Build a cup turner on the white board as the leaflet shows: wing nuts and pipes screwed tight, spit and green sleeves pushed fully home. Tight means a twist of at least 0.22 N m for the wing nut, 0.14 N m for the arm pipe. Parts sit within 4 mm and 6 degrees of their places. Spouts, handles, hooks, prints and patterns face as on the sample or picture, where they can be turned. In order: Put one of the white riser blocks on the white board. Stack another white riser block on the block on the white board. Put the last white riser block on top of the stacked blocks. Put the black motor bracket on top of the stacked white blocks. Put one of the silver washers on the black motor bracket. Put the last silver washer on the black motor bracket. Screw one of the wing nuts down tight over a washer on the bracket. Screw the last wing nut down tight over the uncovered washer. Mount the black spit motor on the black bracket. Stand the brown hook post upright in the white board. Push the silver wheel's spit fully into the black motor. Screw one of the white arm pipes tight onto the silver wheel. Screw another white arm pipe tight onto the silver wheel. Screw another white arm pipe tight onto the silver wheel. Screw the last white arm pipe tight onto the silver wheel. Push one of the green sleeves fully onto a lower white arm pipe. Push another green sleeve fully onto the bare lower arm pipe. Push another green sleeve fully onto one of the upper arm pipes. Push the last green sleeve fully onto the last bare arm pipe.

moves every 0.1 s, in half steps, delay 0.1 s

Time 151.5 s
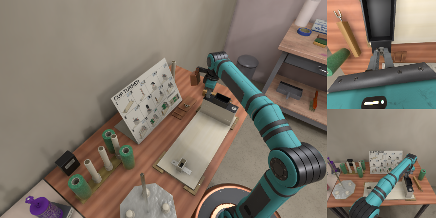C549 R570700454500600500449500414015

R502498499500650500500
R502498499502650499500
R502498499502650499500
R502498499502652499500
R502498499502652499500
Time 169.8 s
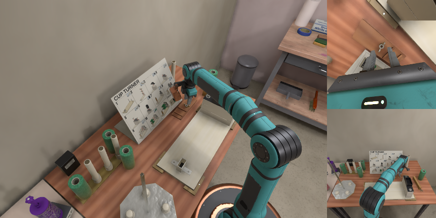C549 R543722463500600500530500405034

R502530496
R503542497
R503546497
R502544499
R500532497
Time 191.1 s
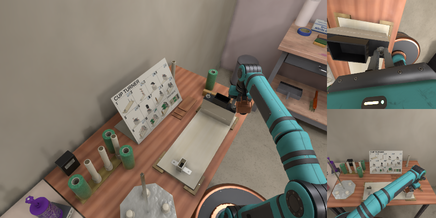C549 R602700432500600500597500476015

R503498497500644500500
R503498497500648500500
R503498497500650500500
R503498497500650500500
R503498497500652500500
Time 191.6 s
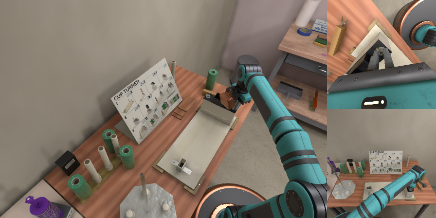C549 R602700432500600500538500408015

R503498497500652500500
R503498497500652500500
R503498497500650500500
R503498497500650500500
R503498497499650498500
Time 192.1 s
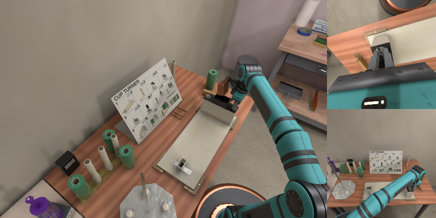C549 R602700432500600500432500427015

R503498497499650498500
R503498497499650498500
R503498497502652499500
R503498497500652497500
R503498497500652497500
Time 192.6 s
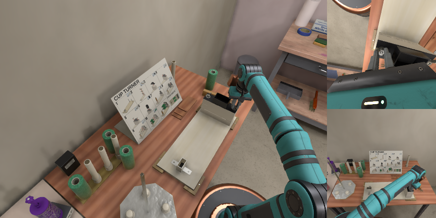C549 R602700432499600500401499512015

R503498497499650498500
R503498497499650498500
R503498497499650498500
R503498497499650498500
R503498497499650498500
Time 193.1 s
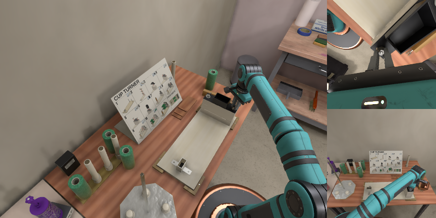C549 R602700432499600500470500595015

R502498499499652498500
R502498499500652500500
R502498499500652500500
R502498499500650500500
R502498499500642500500
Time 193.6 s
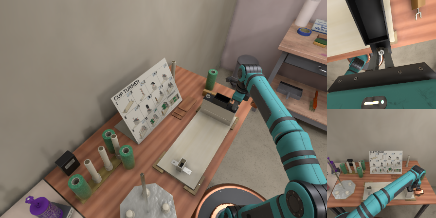C549 R602700432500600500567500574015

R502498499500604500500
R502498499500560500529
hold
hold
hold
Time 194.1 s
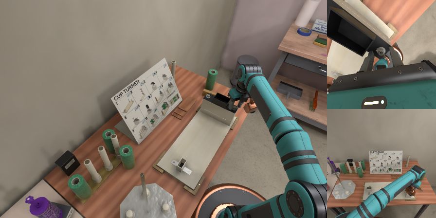C549 R602700432500600500596500527044

R502498496500492500500
R502498496500454500500
R502498496500410500500
R502498499500374500500
R502498499500356500500
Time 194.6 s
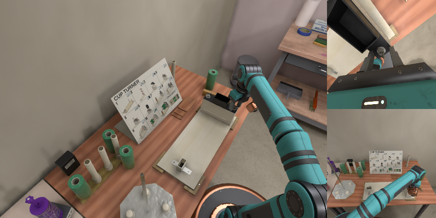C549 R602700431500600500585500552044

R502498499500350500500
R500498497500350500500
R500496497500350500500
R500496497501350502500
R503498497501350502500
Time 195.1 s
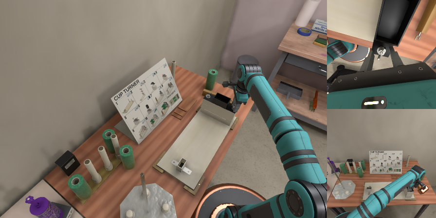C549 R602700432500600499500501600044

R503498497501350502500
R503498497500350500500
R500498497502350499500
R500498497501350502500
R500498497501350502500
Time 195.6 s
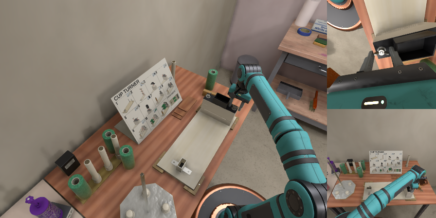C549 R602700432500600499414501551044

R503498497501350502500
R503498497500350500500
R503496497500350500500
R500496497500350500500
R500498497500360500500
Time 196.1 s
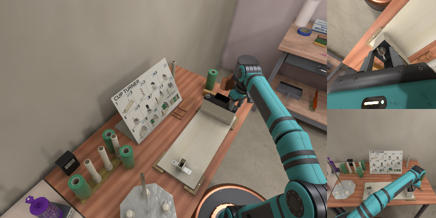C549 R602700432501600500413500451044

R500498497500400500500
R502498499500444500500
hold
hold
hold
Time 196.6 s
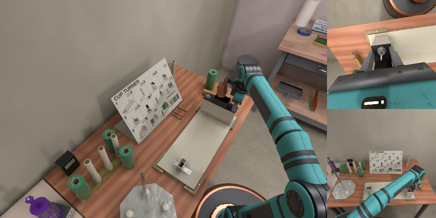C549 R602700432501600500451500413044

R502498496501500502460
R502498496501500502460
R502498496500500500460
hold
hold
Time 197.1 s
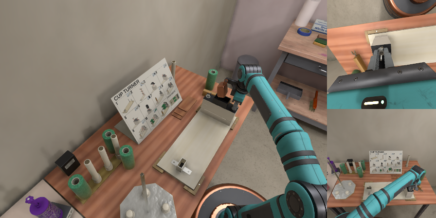C549 R602700432500600500451500413015

R502498499500530500500
R502498499501574502500
R502498499501616502500
R502498499501638502500
R502498499500646500500
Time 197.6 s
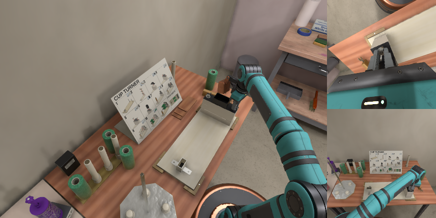C549 R602700431500600500427500432015

R502498499500650500500
R502498499500650500500
R502498499502650499500
R502498499502650499500
R502498499502650499500
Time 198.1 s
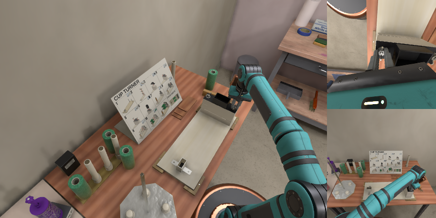C549 R602701431500600500407500536015

R504498499500650500500
R504498499500650500500
R504498499500652500500
R503498497499652498500
R503498497499650498500
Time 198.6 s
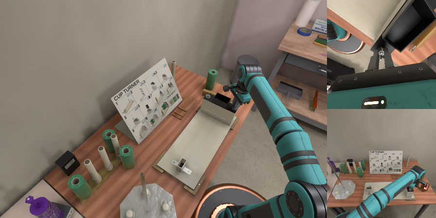C549 R602701432499600500484500599015

R503498497499650498500
R503498497499650498500
R503498497499650498500
R503498497500650500500
R503498497500618500500
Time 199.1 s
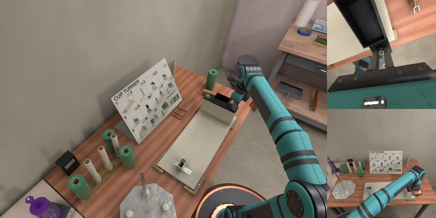C549 R602701432500600500577500564015

R503498497500572500529
hold
hold
hold
hold
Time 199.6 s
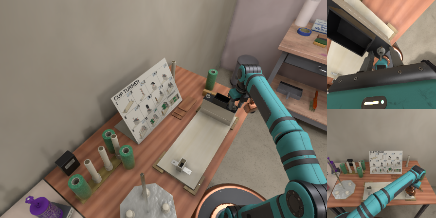C549 R602701432500600500596500527044

R500496497500468500500
R500496497500426500500
R502498496500386500500
R503498497500364500500
R503498497500356500500
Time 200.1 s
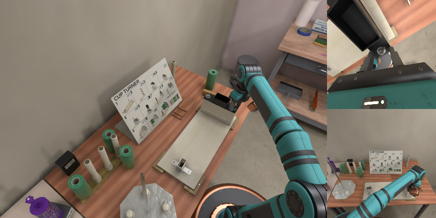C549 R602700432500600500584500555044

R502498499500354500500
R500498497500354500500
R500498497500354500500
R500498497501356502500
R502498499501356502500
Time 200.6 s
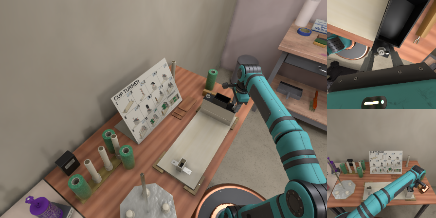C549 R602701432500600500499500600044

R502498499501354502500
R503498497500354500500
R502496496500354500500
R502496496500354500500
R500496497501354502500
